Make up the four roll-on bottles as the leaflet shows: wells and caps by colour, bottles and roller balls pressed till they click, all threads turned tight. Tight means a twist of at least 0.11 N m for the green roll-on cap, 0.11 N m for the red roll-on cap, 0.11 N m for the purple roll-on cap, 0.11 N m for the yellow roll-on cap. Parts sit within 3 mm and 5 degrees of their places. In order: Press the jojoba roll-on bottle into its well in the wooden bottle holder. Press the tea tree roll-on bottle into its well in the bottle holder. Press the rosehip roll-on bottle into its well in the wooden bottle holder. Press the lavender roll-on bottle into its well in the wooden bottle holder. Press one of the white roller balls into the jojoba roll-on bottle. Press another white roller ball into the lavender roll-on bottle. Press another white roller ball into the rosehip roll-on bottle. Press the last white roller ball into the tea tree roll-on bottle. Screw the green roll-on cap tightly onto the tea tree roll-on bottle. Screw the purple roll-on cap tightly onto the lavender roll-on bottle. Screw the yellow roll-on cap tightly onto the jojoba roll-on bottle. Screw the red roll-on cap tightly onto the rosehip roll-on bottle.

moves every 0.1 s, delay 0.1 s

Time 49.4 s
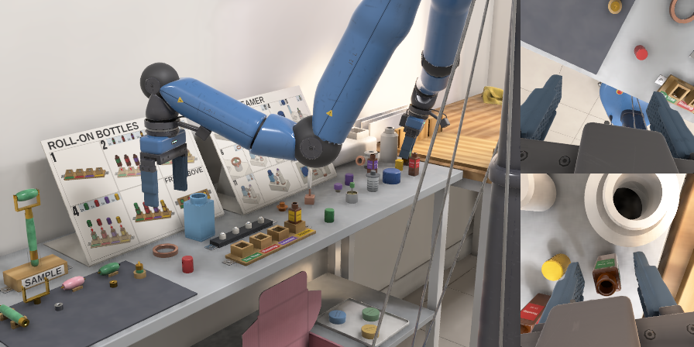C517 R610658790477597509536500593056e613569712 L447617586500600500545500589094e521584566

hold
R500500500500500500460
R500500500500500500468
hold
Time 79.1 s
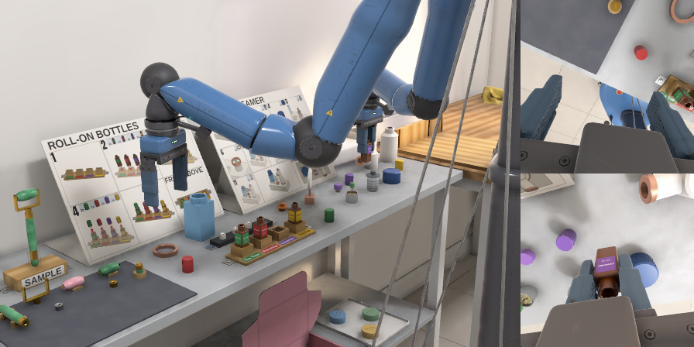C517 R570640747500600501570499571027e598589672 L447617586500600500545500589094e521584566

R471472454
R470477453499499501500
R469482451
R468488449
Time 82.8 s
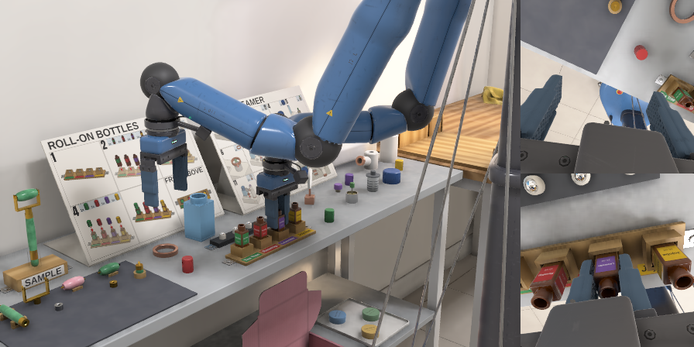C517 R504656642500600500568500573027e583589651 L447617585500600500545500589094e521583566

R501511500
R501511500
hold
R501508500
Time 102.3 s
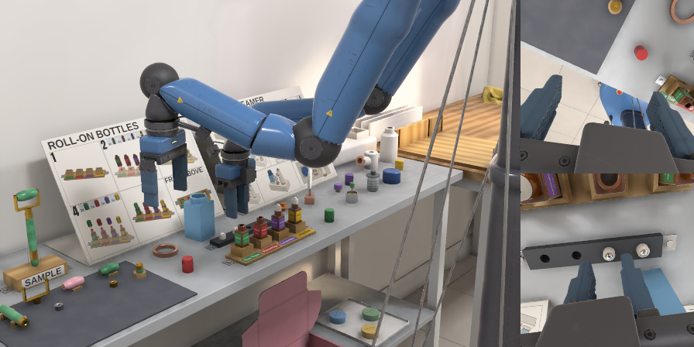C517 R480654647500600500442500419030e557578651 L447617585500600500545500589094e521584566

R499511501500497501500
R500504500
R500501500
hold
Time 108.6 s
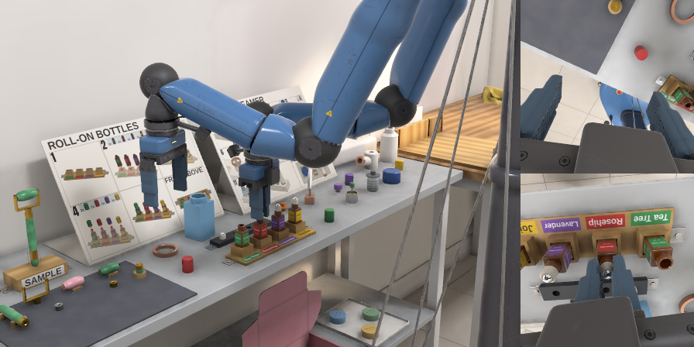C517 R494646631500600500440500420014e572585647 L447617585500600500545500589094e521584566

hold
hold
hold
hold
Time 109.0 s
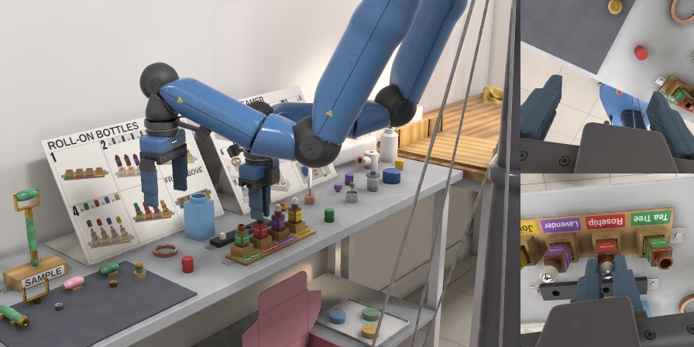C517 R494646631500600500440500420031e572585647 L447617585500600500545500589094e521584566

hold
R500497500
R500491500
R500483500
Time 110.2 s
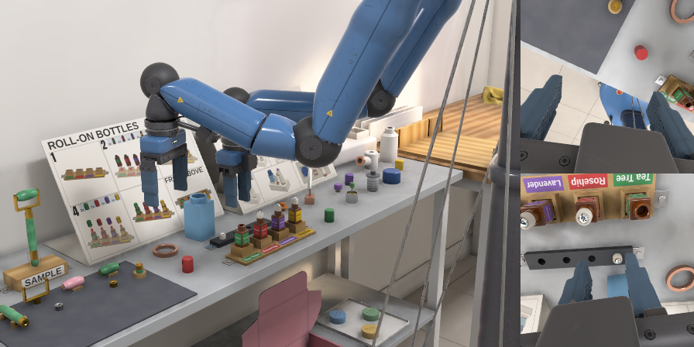C517 R478643637501600500442500419038e556577647 L447617585500600500545500589094e521584566

R481536507500499501500
R489528504500499501500
R495519502
R499511501
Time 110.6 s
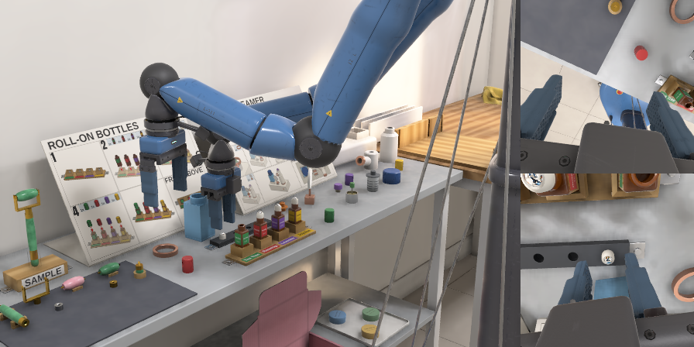C517 R472656639501600500443500418038e546570647 L447617585500600500545500589094e521584566

hold
hold
hold
hold
R500502500
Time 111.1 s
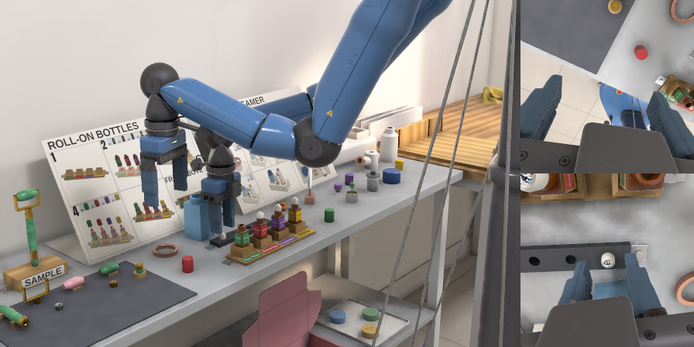C517 R472657639500600500443500418038e546570647 L447617585500600500545500589094e521584566

R500505500
R500505500
R499505500
R499505500
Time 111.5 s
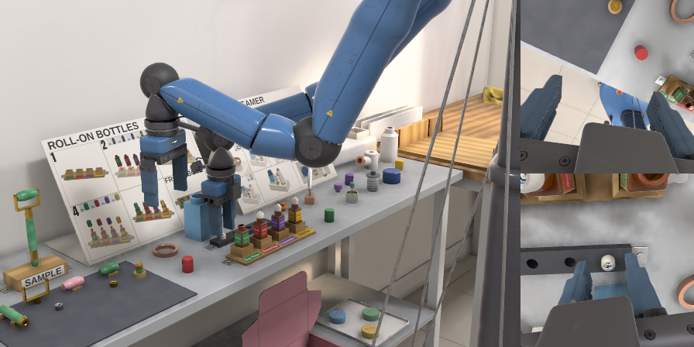C517 R472659639500600500443500418038e544568647 L447617585500600500545500589094e521584566

R500505500
R500505500
R500505500
R500506500
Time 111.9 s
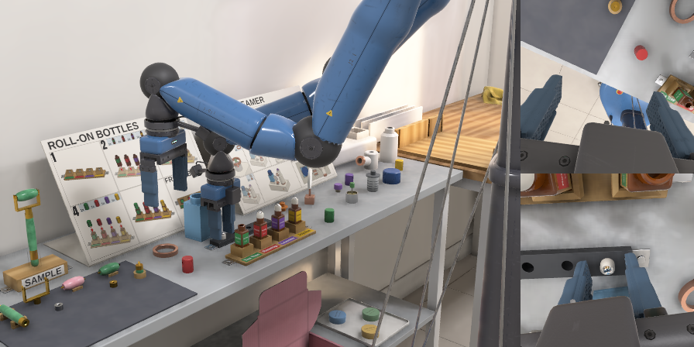C517 R471662639500600500443500418038e542566647 L447617585500600500545500589094e521584566

hold
R500501500
hold
hold
R501500500500500500462
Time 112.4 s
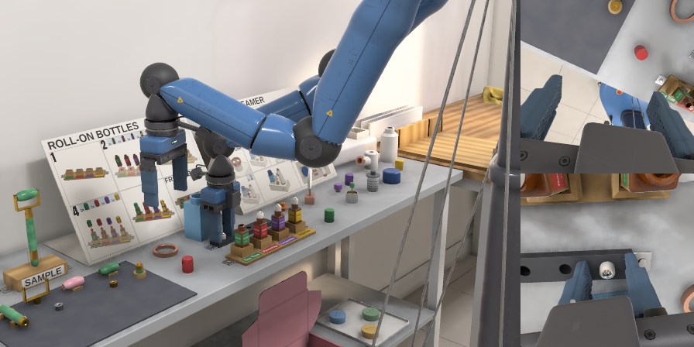C517 R471663639500600500443500418038e540564647 L447617585500600500545500589094e521584566

hold
hold
hold
hold
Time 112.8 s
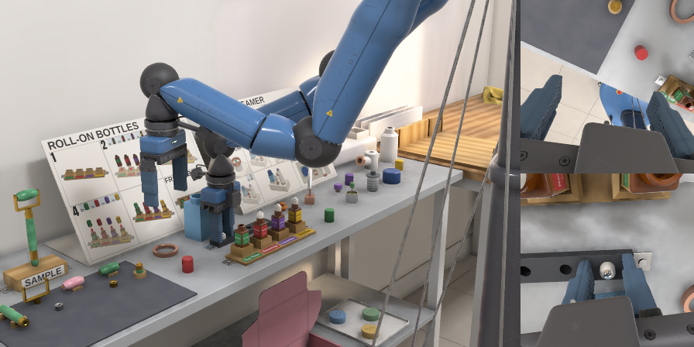C517 R471663639500600500443500418019e541565647 L447617585500600500545500589094e521584566

hold
hold
hold
R500498500
R500492500
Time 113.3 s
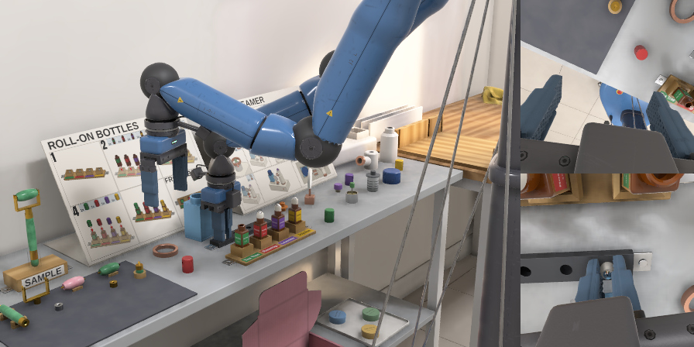C517 R472663639500600500443500418014e541565647 L447617585500600500545500589094e521584566

R500483499
R503471495
R506462492500501500500
R510458485500502500500
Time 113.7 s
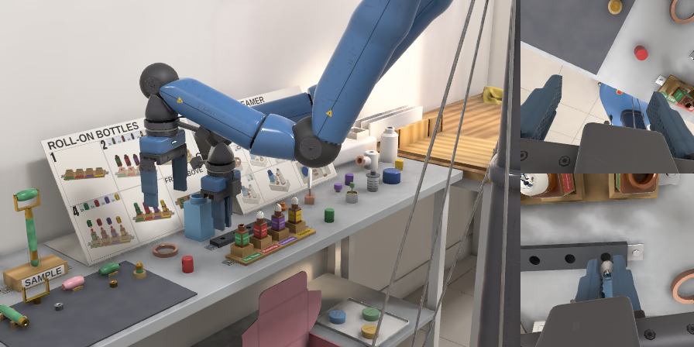C517 R472651637500600500442500418014e550573647 L447617586500600500545500589094e521584566

R515456476500502499500
R518465471500502499500
R518479471500503499500
R516495474
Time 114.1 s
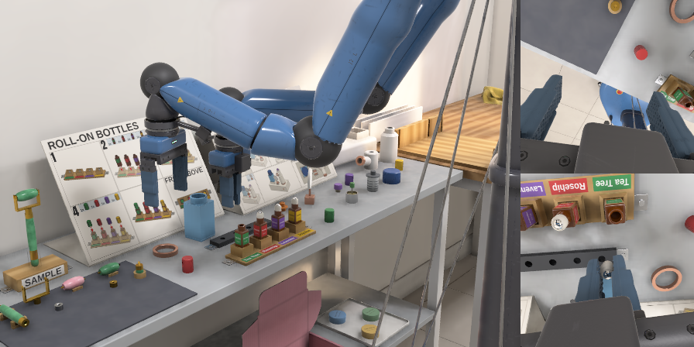C517 R480636626500600500439500421014e558578643 L447617585500600500545500589094e521584566

R513509477500501500500
R509515485500501500500
R505514493
R501508498
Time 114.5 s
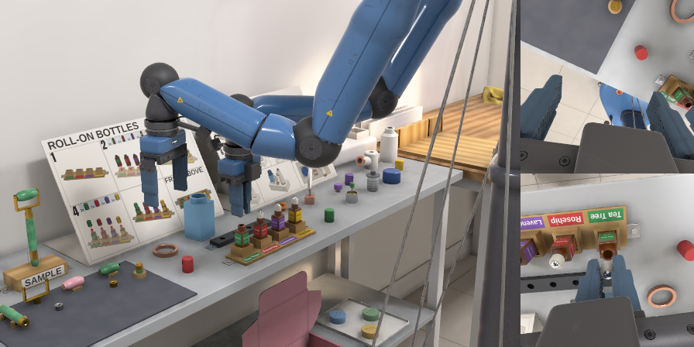C517 R484641619500600500438500421014e560579641 L447617585500600500545500589094e521584566

R500503500
hold
hold
R500501500
R500503500
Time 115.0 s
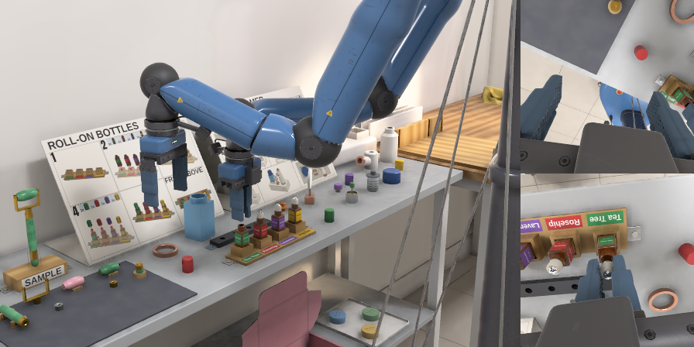C517 R484642619500600500438500421014e560579641 L447617585500600500545500589094e521584566

R500505500
R500506500
R500507500
R500507500
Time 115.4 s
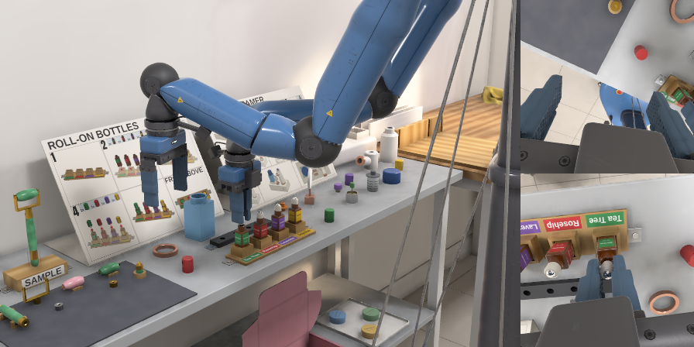C517 R483645619500600500438500421014e560579641 L447617585500600500545500589094e521584566

R500508500
R500508500
R500509501
R500511501
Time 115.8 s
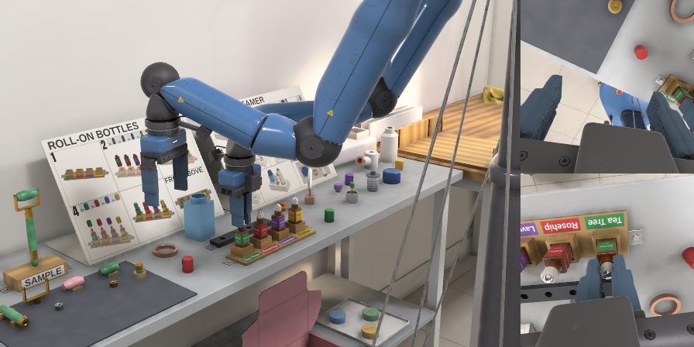C517 R483646619500600500438500421014e560578641 L448617585500600500545500589094e521583566

R500512501
R500511501
R500508501
R500505501
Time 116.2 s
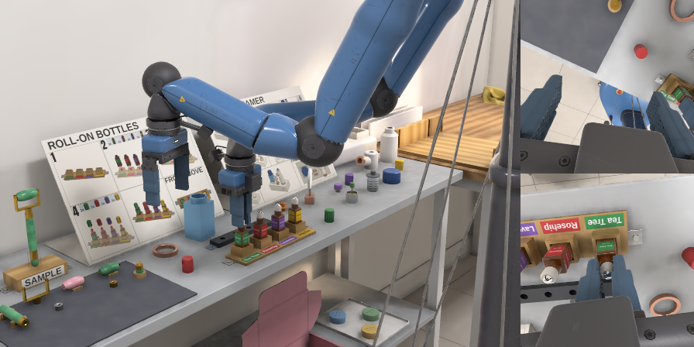C517 R483646619500600500438500421014e560578641 L448617585500600500545500589094e521584566

R500503501
R500500501
hold
hold
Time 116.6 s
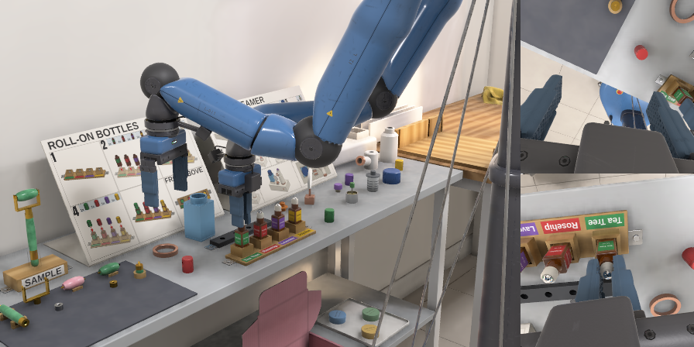C517 R484646619500600500438500421014e560579641 L447617585500600500545500589094e521584566

R500505500
R500510500
R500514500
R500517501
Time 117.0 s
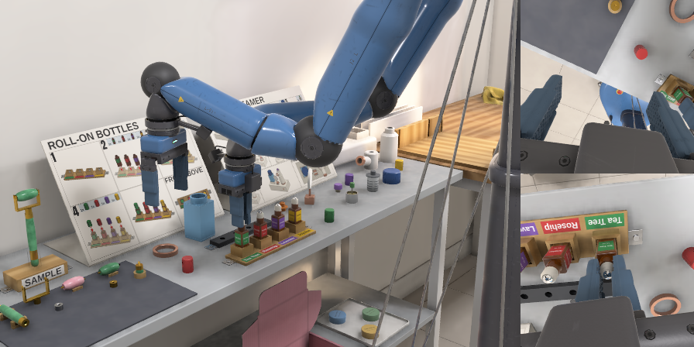C517 R483646619500600500438500421014e559578641 L448617585500600500545500589094e521583566

R500518501
R500516501
R500512501
R500507501
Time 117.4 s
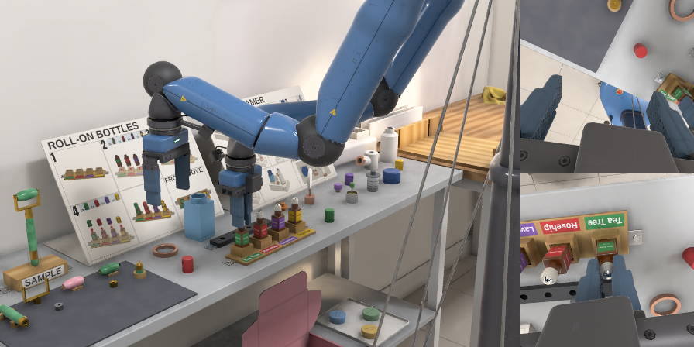C517 R484646619499600500438500421014e559578641 L448617585500600500545500589094e521584566

R500503501
R500500500
R500499500
hold
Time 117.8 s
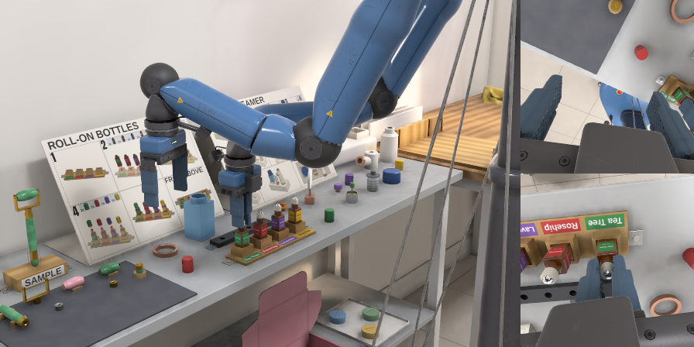C517 R484646619500600500438500421014e560579641 L447617585500600500545500589094e521584566

hold
R499499500500500500540
hold
hold
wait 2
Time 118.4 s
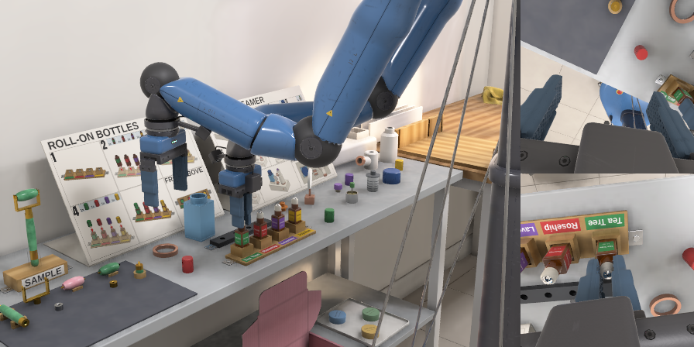C517 R483646619500600500438500421024e560579641 L447617585500600500545500589094e521584566

hold
R501500500
hold
R501496500
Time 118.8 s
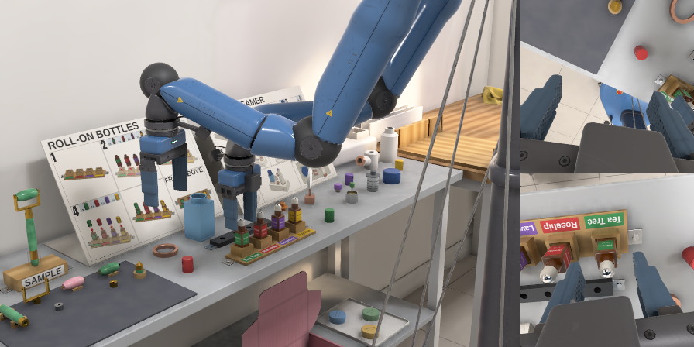C517 R483646619500600500438500421054e560579641 L447617585500600500545500589094e521584566

R500491500
R500485500
R501480501
R505478504
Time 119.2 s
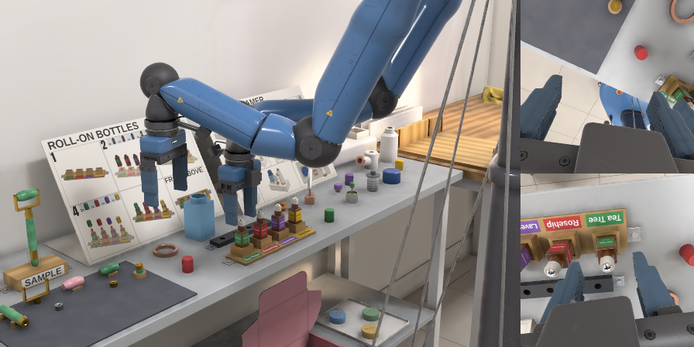C517 R483641619500600500438500421054e561579641 L447617585500600500545500589094e521584566

R511478510
R521479518
R531480527500499499500
R538485533
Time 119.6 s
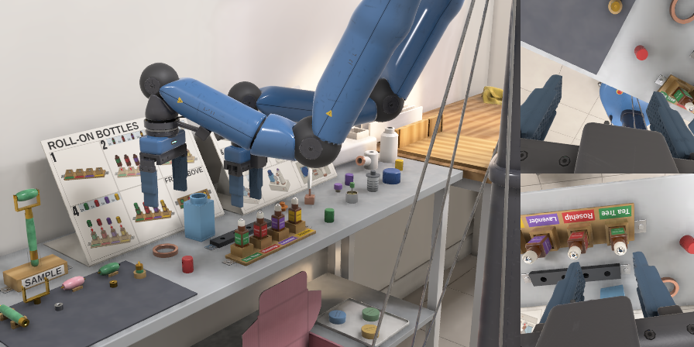C517 R490632625500600500438500421054e569584645 L447617585500600500545500589094e521584566

R541493536500499500500
R542502537500499500500
R542509538500498499500
R542513537
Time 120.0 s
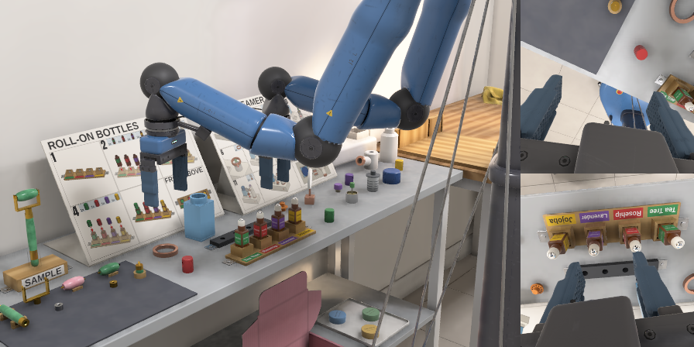C517 R508630641499600499440499420054e587590651 L447617586500600500545500589094e521584566

R541514537501498500500
R540517537501498500500
R538521537
R533526535
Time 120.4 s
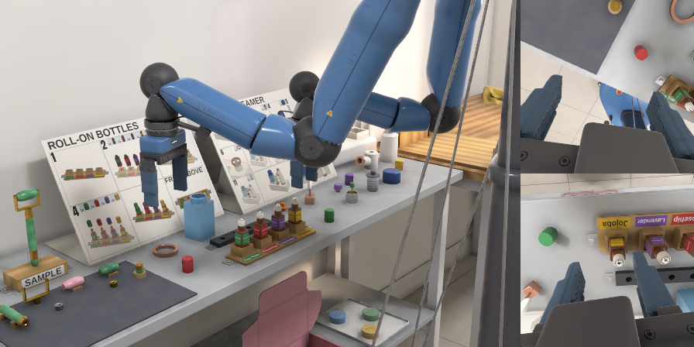C517 R525636657500600500442500418054e606591653 L447617585500600500545500589094e521584566

R528531531
R521533526
R514531519
R509524511
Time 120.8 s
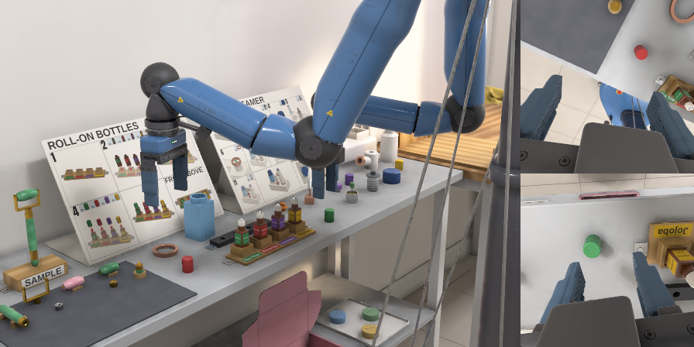C517 R536650670500600500442500419054e614591651 L447617585500600500545500589094e521584566

R504516505
R502509502
hold
R500500500
